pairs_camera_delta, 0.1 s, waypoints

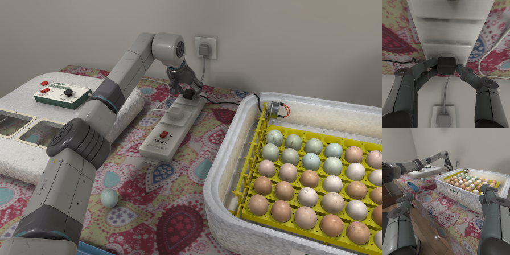R 284 275 210, -38 -46 80, 92 -29 26, 126, tips 0 -75 146, 12 74 147, -12 74 147. L -9 -125 1016, 22 43 88, -92 -19 33, 34, tips 0 27 146, 12 -25 147, -12 -24 147. Camera 598, -5 -78 -62

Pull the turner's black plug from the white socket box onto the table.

R: position x=+0 y=+0 z=+0 rotation rx=+0.1 ry=+0.0 rz=+0.0 | L: position x=-1 y=+0 z=+1 rotation rx=+0.0 ry=-0.1 rz=+0.0 grip=-18 thumb thumb_x=+0 thumb_y=-21 thumb_z=-8 index index_x=+0 index_y=+17 index_z=-5 middle middle_x=+0 middle_y=+14 middle_z=-5
